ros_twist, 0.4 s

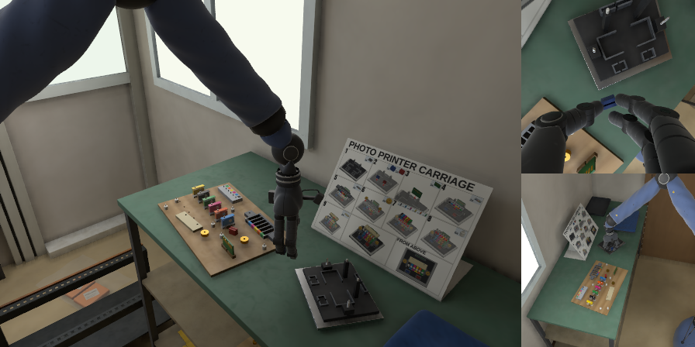R -6 -989 94, -12 3 -99, -73 67 11, 12, tips 0 -19 176, 15 20 178, -15 11 176. Base. Camera -692 -567 736, 79 -39 -47, -45 -89 -1

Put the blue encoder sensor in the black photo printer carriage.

twist: {linear: {x: -0.135, y: -0.057, z: -0.047}, angular: {x: -0.01, y: 0.03, z: 0.06}}
gripper: {position: 0.000}
thumb: {thumb_x: 0.000, thumb_y: -0.003, thumb_z: 0.000}
index: {index_x: 0.000, index_y: 0.003, index_z: 0.001}
middle: {middle_x: 0.000, middle_y: 0.000, middle_z: 0.000}
cmd_vel: {linear: {x: 0.000, y: 0.000}, angular: {z: 0.000}}
